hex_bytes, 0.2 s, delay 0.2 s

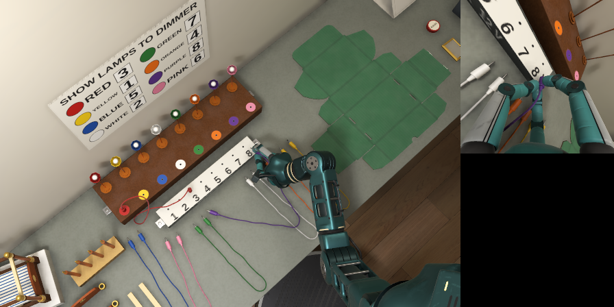R 81 1388 426, -51 64 58, 44 -38 81, 4, tips 0 -5 150, 17 10 152, -6 3 151. Base. Camera 2211, 0 96 30, 100 0 0

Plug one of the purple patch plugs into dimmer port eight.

8C285E7867DB73B921E168007FE7F4802801801800800800800800800
